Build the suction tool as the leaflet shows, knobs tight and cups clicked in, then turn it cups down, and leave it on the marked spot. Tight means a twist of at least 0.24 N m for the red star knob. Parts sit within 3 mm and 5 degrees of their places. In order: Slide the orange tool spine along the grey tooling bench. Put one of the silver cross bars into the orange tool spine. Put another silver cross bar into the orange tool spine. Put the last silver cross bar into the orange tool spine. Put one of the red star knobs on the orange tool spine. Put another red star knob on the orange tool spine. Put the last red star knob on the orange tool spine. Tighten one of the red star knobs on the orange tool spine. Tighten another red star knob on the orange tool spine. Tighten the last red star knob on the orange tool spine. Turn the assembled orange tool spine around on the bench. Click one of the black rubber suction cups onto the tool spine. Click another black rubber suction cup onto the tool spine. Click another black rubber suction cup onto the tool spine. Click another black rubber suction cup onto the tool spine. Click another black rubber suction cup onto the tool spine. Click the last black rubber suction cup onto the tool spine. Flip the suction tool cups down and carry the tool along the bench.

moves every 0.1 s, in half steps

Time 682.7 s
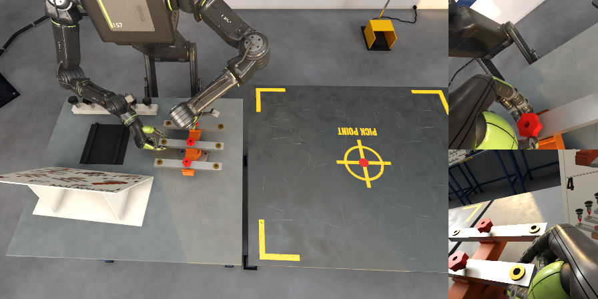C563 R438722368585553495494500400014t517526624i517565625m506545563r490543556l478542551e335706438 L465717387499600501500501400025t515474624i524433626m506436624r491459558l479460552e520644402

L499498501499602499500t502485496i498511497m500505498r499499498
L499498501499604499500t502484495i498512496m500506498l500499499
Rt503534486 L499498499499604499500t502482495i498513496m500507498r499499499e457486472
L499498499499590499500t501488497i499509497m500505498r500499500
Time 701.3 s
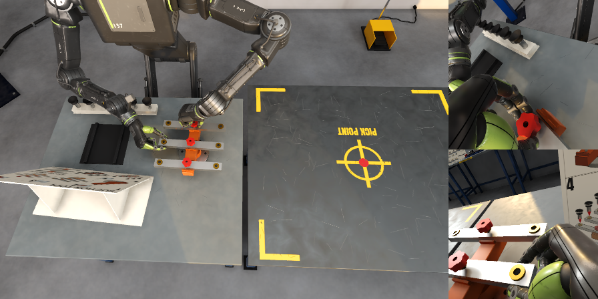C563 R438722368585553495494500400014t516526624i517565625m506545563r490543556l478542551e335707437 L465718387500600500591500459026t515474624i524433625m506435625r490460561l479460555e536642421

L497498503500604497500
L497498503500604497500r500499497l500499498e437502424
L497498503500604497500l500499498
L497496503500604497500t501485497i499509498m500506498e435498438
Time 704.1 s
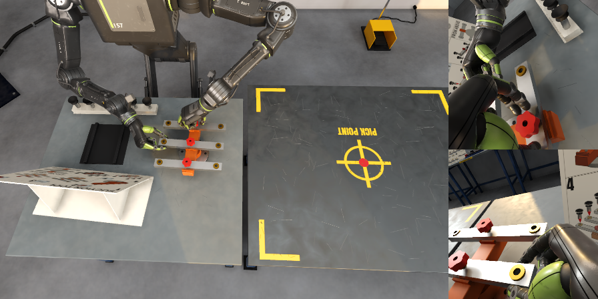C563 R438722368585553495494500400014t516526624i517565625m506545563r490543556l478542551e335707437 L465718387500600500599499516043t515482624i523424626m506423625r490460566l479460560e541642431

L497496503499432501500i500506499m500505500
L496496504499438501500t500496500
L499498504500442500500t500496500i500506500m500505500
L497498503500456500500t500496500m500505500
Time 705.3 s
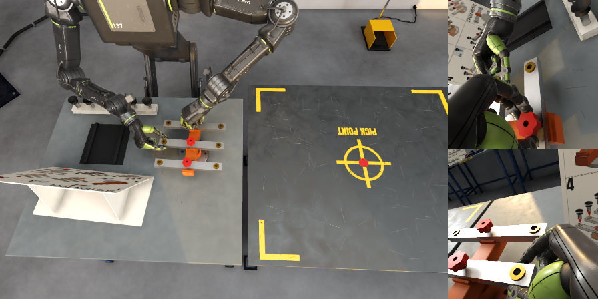C563 R438722368585553495494500400014t516526624i517565625m506545563r490543556l478542551e335707437 L465718387500600500598500519025t515473624i524432626m506435625r490460563l479460557e543641434

L496498504500576500500t501489497r500500497l501499498
L496498504501586499500r500500497l500500498
L496498504501596499500t501488497l500500498e460504427
L497498503500602500500r500500497l500500498
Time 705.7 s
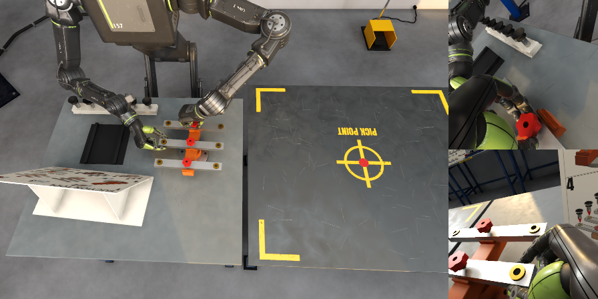C563 R438722368585553495494500400014t516526624i517565625m506545563r490543556l478542551e335707437 L465718387500600500589500454025t515474624i524433626m506435625r490460560l479460555e536642422

L497498503499604499500t502487497l500499498
L499498504499604499500r500499497l500499498e440502427
L499498504500604497500l500499498
L499498501500604497500l500499498e437494438
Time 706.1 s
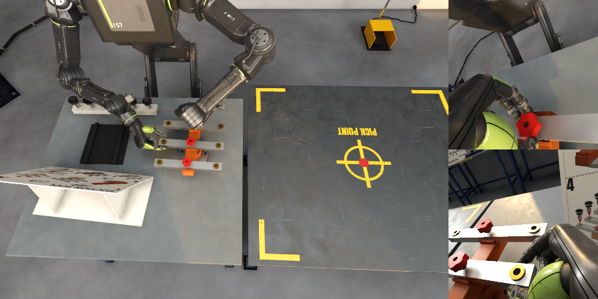C563 R438722368585553495494500400014t516526624i517565625m506545563r490543556l478542551e335706437 L465718387499600500530500404025t515474624i524433626m506436625r490459557l478459552e524643406

L499498501499604499500r499499499
L499498501499604499500t501486496i498509497m500505498
L499498501499602499500t502484496i498511497m500506498r499498499e447488462
L499498501499602499500t502482495i498512496m500507497
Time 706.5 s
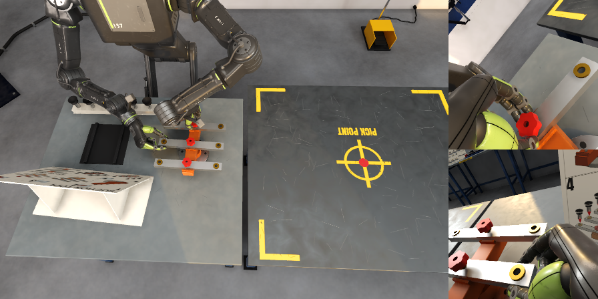C563 R438722368585553495494500400014t516526624i517565625m506545563r490543556l478542551e335707437 L465718387499600501454500411025t515474624i524433626m506435625r490458556l478458551e512642397

L499498499497602497500
L499498499499572499500
L497498497499530499500m500508497
L497498497
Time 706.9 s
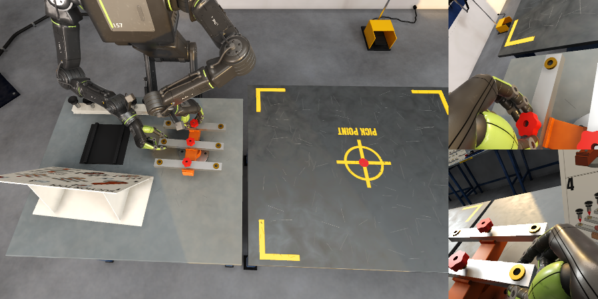C563 R438722368585553495494500400014t516526624i517565625m506545563r490543556l478542551e335707437 L465718387501600501421501439024t515473624i524433626m506435625r490457556l478458551e507640393

L497498497499500501500
hold
L499498501500500500500
hold
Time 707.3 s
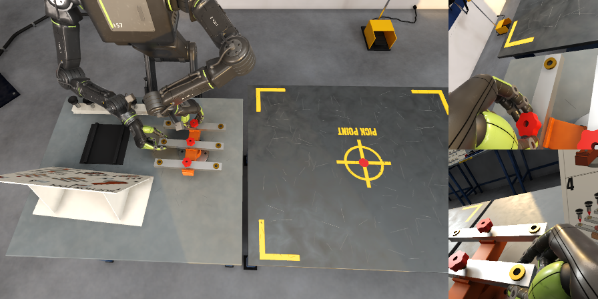C563 R438722368585553495494500400014t516526624i517565625m506545563r490543556l478542551e335707437 L465718387501600502420502439024t515473624i524433625m505435625r490457556l478458551e506640393

hold
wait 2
L499498501500500500500
hold
hold
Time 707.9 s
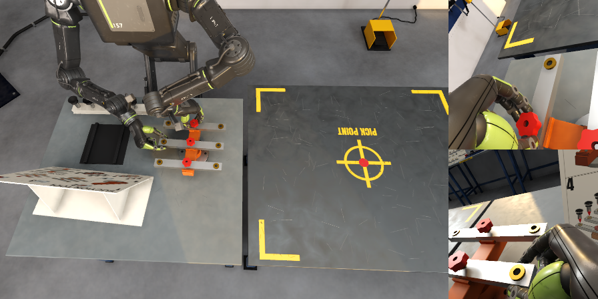C563 R438722368585553495494500400014t516526624i517565625m506545563r490543556l478542551e335707437 L465718387501600502420502440024t515473624i524433625m505435625r490457556l478458551e506640393

hold
L497498500497502500500t501489497i499508498m500504498
L497498497496504501500t500498500i500501500m500501500
L497498497497500503500t500502500i500498500m500498500
L497498497499488501500t500504500i500497500m500497500
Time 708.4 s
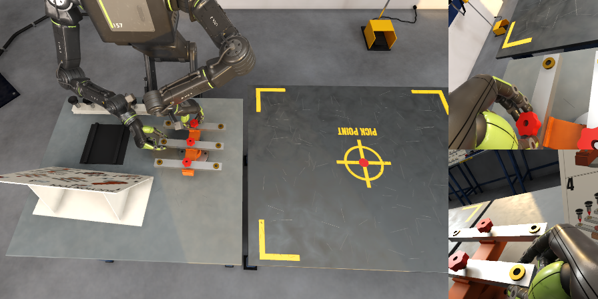C563 R438722368585553495494500400014t516526624i517565625m506545563r490543556l478542551e335707437 L465718387500600501420501440027t515474624i524431626m505434625r490457556l478458551e507640393

L499498499499452501500t500508500i500493500m500492500r500501501l500501501
L500498500499416501500t500510500i499490499m501487499r501503503l500500503
L500498503500400500500m501489500r500502506l501502505e538508524
L500498503501396501500i500496500m501495500r500501504l500501503
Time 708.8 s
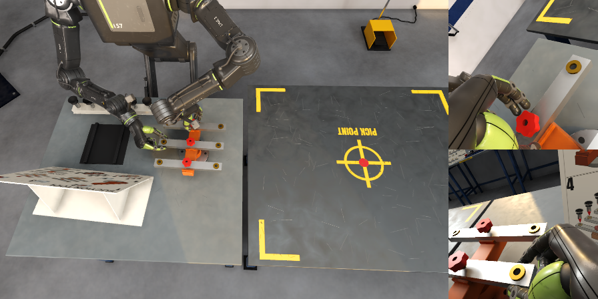C563 R438722368585553495494500400014t516526624i517565625m506545563r490543556l478542551e335707437 L465718387500600500461500408047t515483624i524421625m506421625r490460559l478459554e512642396

L499498501501398501500i500500501r500500503l501502504
L501498501499398501500i500501500r500500502e553506544
L501498501499398501500r500500502l501501503
L500498503500398503500r500500502
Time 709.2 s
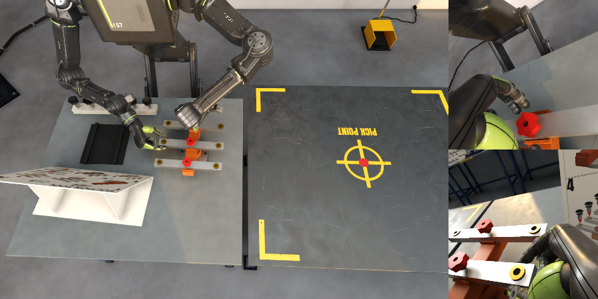C563 R438722368585553495494500400014t516526624i517565625m506545563r490543556l478542551e335706437 L465718387500600500537500407049t515485624i524421625m506421625r490460563l479461558e524644406

L500498503500398503500r500500502l500500502e560500568
L500496503499398501500r500500502
L500496500499398501500r500500502
L499498501499400501500t500497500i500503500m500503500e547490575
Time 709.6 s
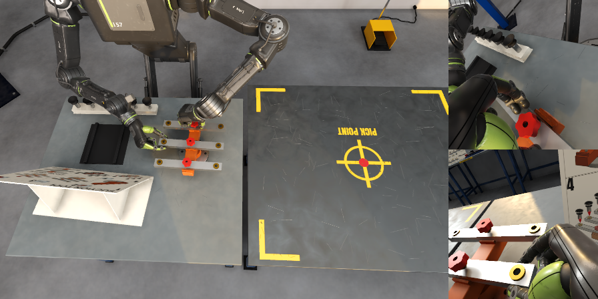C563 R438722368585553495494500400014t516526624i517565625m506545563r490543556l478542551e335706438 L465718387500600500592500460049t515485624i524421625m506421625r490460565l479461560e536643421

L500498503499406501500t500495500i500502500m500502500l500500499
L499498504499414501500t500498500i500503500m500503500l501500500
L497496503499422501500t500495500i500502500r500500499l500500499
L497498503500432500500i500504500m500504500r500499500l501500500
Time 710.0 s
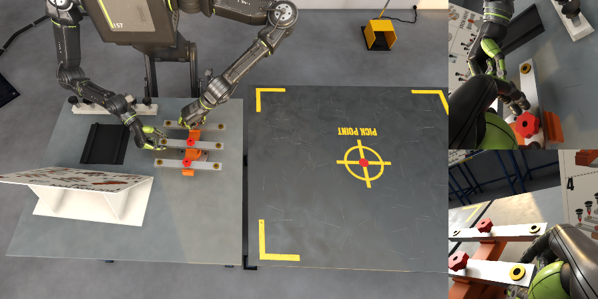C563 R438722368585553495494500400014t516526624i517565625m506545563r490543556l478542551e335707437 L465718387500600500598500519043t515482624i524424625m506423625r490460566l479461560e543641434

L497498503500438500500i500504500m500504500
L497498503499444501500t500497500i500504500m500504500r500500501
L499496501499460501500t500497500i500504500m500504500
L499498501500478500500t500497500i500504500m500504500
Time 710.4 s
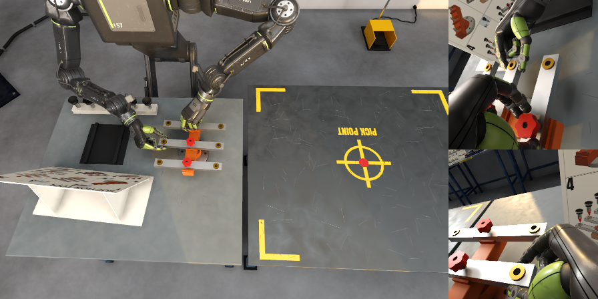C563 R438722368585553495494500400014t516526624i517565625m506545563r490543556l478542551e335707437 L465718387500600500580500561033t515477624i524429625m506429625r490460566l479461559e544642439

L499498501500494500500t500497500i500504500m500504500
L499498501500512500500t500499500i500504500m500504500
L499498501499536499500t500501500i500504500m500504500
L499498501500554497500i500499500m500504500
